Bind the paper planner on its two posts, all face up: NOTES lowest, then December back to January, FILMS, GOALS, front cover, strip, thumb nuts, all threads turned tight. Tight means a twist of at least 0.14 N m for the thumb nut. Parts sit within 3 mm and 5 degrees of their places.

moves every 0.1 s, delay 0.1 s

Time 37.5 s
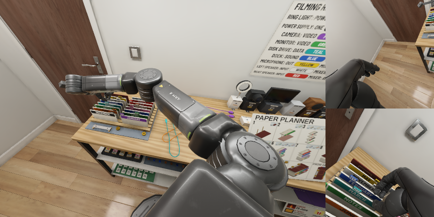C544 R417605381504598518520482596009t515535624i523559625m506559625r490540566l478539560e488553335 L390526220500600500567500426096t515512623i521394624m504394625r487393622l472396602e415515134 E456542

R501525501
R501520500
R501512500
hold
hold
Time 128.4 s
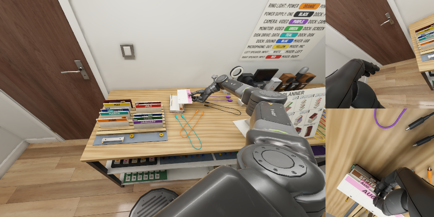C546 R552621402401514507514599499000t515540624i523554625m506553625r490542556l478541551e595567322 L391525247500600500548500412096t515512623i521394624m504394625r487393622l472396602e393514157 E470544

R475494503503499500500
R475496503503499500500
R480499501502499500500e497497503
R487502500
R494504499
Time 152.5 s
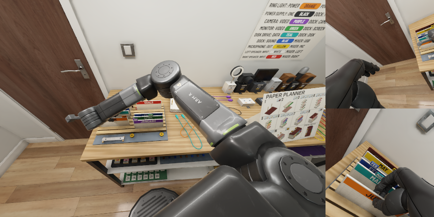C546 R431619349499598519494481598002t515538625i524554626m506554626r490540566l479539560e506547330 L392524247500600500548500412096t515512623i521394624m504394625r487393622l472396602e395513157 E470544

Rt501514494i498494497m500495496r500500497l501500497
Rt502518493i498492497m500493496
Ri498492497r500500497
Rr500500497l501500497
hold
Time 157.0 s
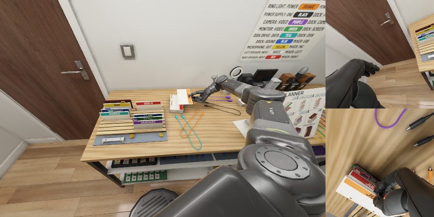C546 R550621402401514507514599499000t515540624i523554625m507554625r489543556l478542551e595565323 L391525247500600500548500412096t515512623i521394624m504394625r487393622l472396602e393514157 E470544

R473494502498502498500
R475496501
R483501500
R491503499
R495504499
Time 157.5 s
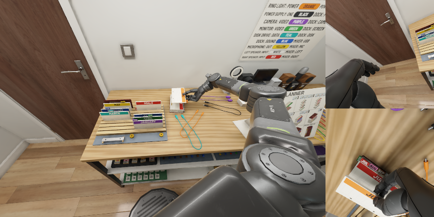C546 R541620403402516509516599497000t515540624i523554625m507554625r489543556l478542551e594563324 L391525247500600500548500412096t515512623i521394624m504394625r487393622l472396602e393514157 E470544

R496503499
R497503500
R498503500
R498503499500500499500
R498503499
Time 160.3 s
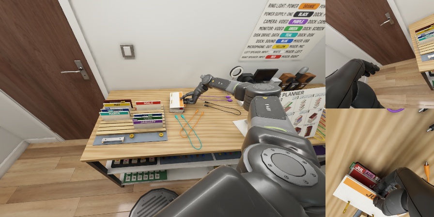C546 R539629402407535509535594497000t515540624i523554625m507554625r489543556l478542551e591563326 L391525247500600500548500412096t515512623i521394624m504394625r487393622l472396602e393514157 E470544

hold
Rt502510497i499495498m499495498
Rt500502499i500499499m500499499
Rt500499500i500501500m500501500
Rt500499500i500502500m500502500
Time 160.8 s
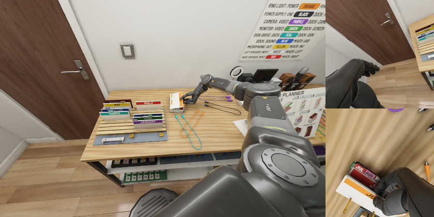C546 R539629402407536509535593496001t515539624i524554625m507555625r489543556l478542551e591563326 L391525247500600500548500412096t515512623i521394624m504394625r487393622l472396602e393514157 E470544

Rt500499500i500502500m500502500
R499500500t500498500i500503500m500503500
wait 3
Rm500502501
R502500500m501503501
R508499500
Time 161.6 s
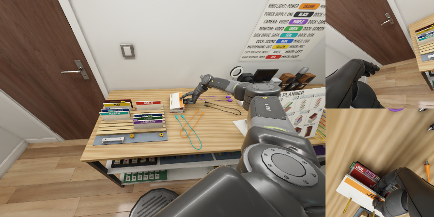C546 R539629402407536509535593497007t515536624i524558625m507557625r489543556l478542551e591563326 L391525247500600500548500412096t515512623i521394624m504394625r487393622l472396602e393514157 E470544

R515497499
R518493499501499499500m500501500
R511486497503497497500m499499500
R491473496506493494500t500499500r500499502l500499501
R471462494509489491500r501497503l500500503
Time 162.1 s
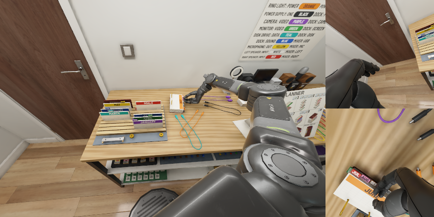C546 R545626401408538507538592500008t515536624i524559625m507559625r489543556l478542551e595560323 L391525247500600500548500412096t515512623i521394624m504394625r487393622l472396602e393514157 E470544

R457456493511486489500r500498506l500499503
R451459492513484487500t500499500r500499504l501498506e492481507
R445466492514483485500r500500503e484481511
R442475491515482485500r500500502l501500503e477483515
R439484490516481484500r500500502l500500502
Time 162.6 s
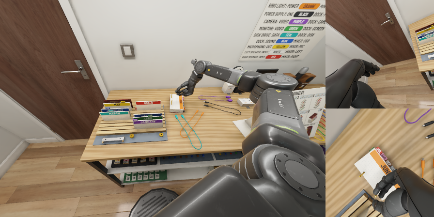C546 R522607398419558494554579531009t515535624i524559625m507559625r490540562l478539557e590551328 L391525247500600500548500412096t515512623i521394624m504394625r487393622l472396602e393514157 E470544

R439492489516481484500r500500502
R440495489516481484500r500500502
R440496489516480484500r500500502l501500501
R440496489516481484500r500500502
R439496488516481484500
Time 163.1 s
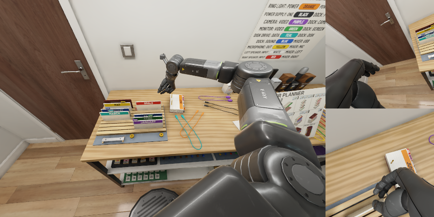C546 R493604392442581489555548568009t515535624i524559625m507559625r490540565l478539559e569545337 L391525247500600500548500412096t515512623i521394624m504394625r487393622l472396602e394514157 E470544

R441497488516481485500e444487510
R441496488516481485500
R440496488517481484500
R440497487517481484500
R440497487517481484500
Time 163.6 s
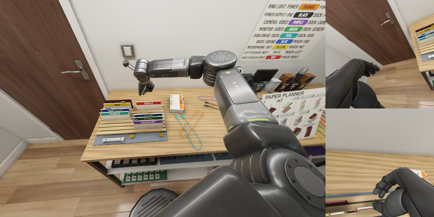C546 R463604387470595500536512593009t515535624i524559625m507559625r490540566l479540560e540540340 L391525247500600500548500412096t515512623i521394624m504394625r487393622l472396602e394514157 E470544

R442499487516481485500
R446503488515482486500
R451508489514484487500
R461515491511487489500
R471519493509490492500
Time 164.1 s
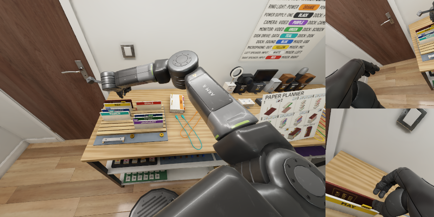C546 R436606382493598519504481598009t515535624i524559625m507559625r490540566l479540560e512543333 L392525247500600500548500412096t515512623i521394624m504394625r487393622l472396602e394514157 E470544

R481518496506494496500
R488514497504496497500
R496507499502498499500
hold
hold
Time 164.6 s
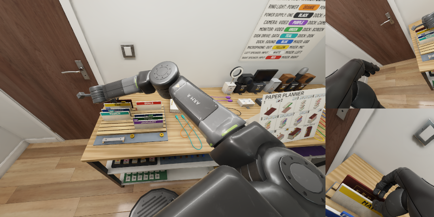C546 R428613381499597526494474596009t515535624i524559625m507559625r490540566l479540560e505547330 L392525247500600500548500412096t515512623i521394624m504394625r487393622l472396602e394514157 E470544

hold
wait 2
R502499500
hold
R502499501
hold
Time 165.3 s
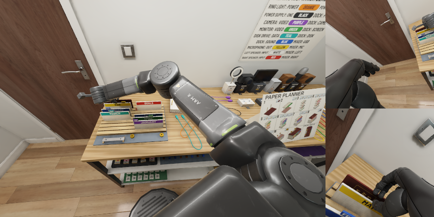C546 R429613381498596526494474596009t515535624i524559625m507559625r490540566l479540560e505547330 L392525247500600500548500412096t515512623i521394624m504394625r487393622l472396602e394514157 E470544

hold
hold
R502505499
R503511499
R503513499
R502511500
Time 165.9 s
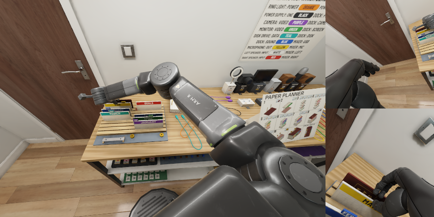C546 R429616381498597526494474596009t515535624i524559625m507559625r490540566l479540560e505549330 L392525247500600500548500412096t515512623i521394624m504394625r487393622l472396602e394514157 E470544

R502509500
R501507500
R501503500
Rm500501500
hold
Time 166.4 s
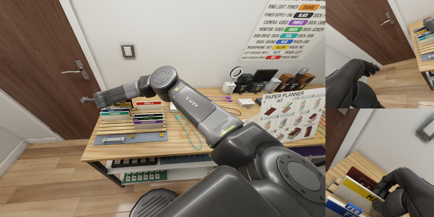C546 R429619381498596526494474596009t515535624i524559625m506558625r490540566l479540560e505551330 L392525247500600500548500412096t515512623i521394624m504394625r487393622l472396602e394514157 E470544

hold
Rm500502501
Rt500503500i500497500m500499501
Rt500505500i500495500m500496501
Ri500495500m500495500
Rt500505500i500495500m500494500
Rt501503499i500498499m500498499
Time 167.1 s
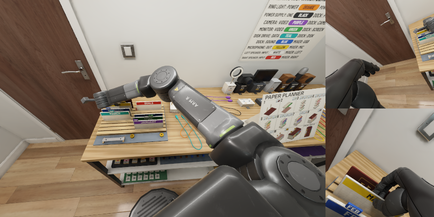C546 R429619381498596526494474596002t515538625i524555626m507555626r490540566l479540560e505551330 L392525247500600500548500412096t515512623i521394624m504394625r487393622l472396602e394514157 E470544

Rt501510496i499496498m499496497r500500498l500500498
Rt502516493i498493496m499494495r500500497
Rt502517493m499493496l501500497
Rt502516494i498492497m500492496r500500497
R501499500r500500497l501500498
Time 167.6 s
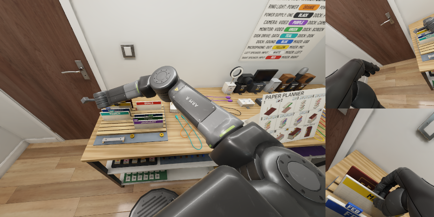C546 R429620381498597526494474596000t515540624i524554625m506554625r490540563l479540557e505551330 L392525247500600500548500412096t515512623i521394624m504394625r487393622l472396602e394514157 E470544

Rl500500498
Rr500500497l500500498
R501497500
R501489500r500501497l500501498
R501478500
R501462500
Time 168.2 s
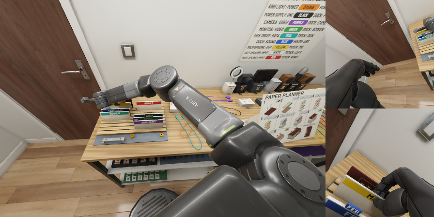C546 R429617381498597526494474596000t515540624i524554625m507554625r490540558l479540553e506548330 L392525247500600500548500412096t515512623i521394624m504394625r487393622l472396602e394514157 E470544

R501450500r500501498l500501498
R502442501499500500500
R505443501498501501500
R522454504494506505500r499502499
R542468509488511511500
